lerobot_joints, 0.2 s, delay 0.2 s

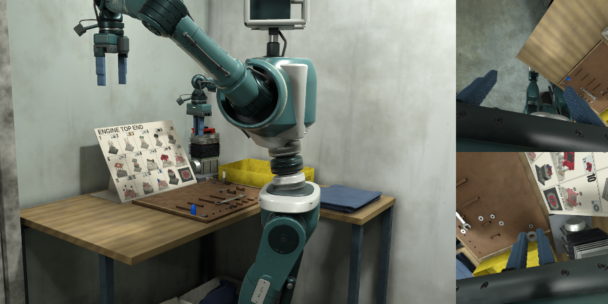R joints 63 82 -59 103 -93 94 -35, 396 -452 1051, 0 0 -100, 82 -58 0, 16. L joints 142 42 -118 94 126 -98 44, 430 231 1283, 0 0 -100, 0 -100 0, 110. Torso joints 480. Base. Camera -189 1443 1330, 23 -96 -18, -97 -24 2
{"right_j1.pos": 62.7, "right_j2.pos": 82.2, "right_j3.pos": -59.2, "right_j4.pos": 102.8, "right_j5.pos": -92.5, "right_j6.pos": 94.3, "right_j7.pos": -35.2, "right_grip.pos": 15, "left_j1.pos": 141.7, "left_j2.pos": 42.5, "left_j3.pos": -118.2, "left_j4.pos": 93.5, "left_j5.pos": 126.5, "left_j6.pos": -97.9, "left_j7.pos": 44.3, "left_grip.pos": 100, "t1.pos": 479.8, "forward.pos": 0.0, "left.pos": 0.0, "turn_left.pos": 0.0}

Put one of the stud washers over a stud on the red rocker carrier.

{"right_j1.pos": 64.8, "right_j2.pos": 82.1, "right_j3.pos": -57.1, "right_j4.pos": 92.6, "right_j5.pos": -93.2, "right_j6.pos": 97.9, "right_j7.pos": -46.4, "right_grip.pos": 8, "left_j1.pos": 141.7, "left_j2.pos": 42.5, "left_j3.pos": -118.2, "left_j4.pos": 93.6, "left_j5.pos": 126.5, "left_j6.pos": -97.9, "left_j7.pos": 44.3, "left_grip.pos": 100, "t1.pos": 479.8, "forward.pos": 0.0, "left.pos": -0.1, "turn_left.pos": 0.0}
